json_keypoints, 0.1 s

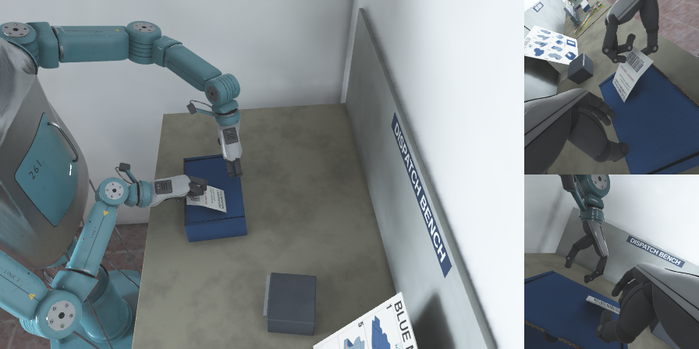R 435 40 132, 41 35 -84, 90 1 44, 16, tips 16 24 107, 17 68 108, 7 44 74. L 520 150 125, -6 24 -97, -28 93 24, 46, tips 15 -17 124, 21 -81 126, 4 -77 126. Base. Camera 634 -677 1046, -2 65 -76, 100 -1 -3
{"right": {"points": [385.4, -2.4, 233.4, 418.3, 39.6, 124.4, 450.9, 40.1, 140.5], "thumb": [16.4, 24.2, 106.8], "index": [17.2, 67.7, 107.6], "middle": [6.6, 43.7, 74.1]}, "left": {"points": [527.0, 121.3, 241.7, 510.4, 180.3, 133.4, 529.0, 118.7, 117.3], "thumb": [15.0, -17.5, 124.0], "index": [21.0, -80.8, 126.3], "middle": [3.8, -76.9, 126.1]}, "base": [0.0, 0.0, 0.000]}

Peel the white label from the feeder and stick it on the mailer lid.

{"right": {"points": [391.6, 15.1, 240.8, 424.3, 53.5, 130.5, 457.0, 54.5, 146.5], "thumb": [16.2, 24.2, 106.9], "index": [17.2, 67.9, 107.5], "middle": [6.6, 43.3, 73.5]}, "left": {"points": [500.3, 159.3, 257.8, 483.8, 217.3, 149.3, 501.7, 157.9, 133.6], "thumb": [15.1, -17.9, 123.9], "index": [21.1, -76.6, 125.0], "middle": [3.8, -76.0, 125.1]}, "base": [0.1, 0.2, 0.000]}
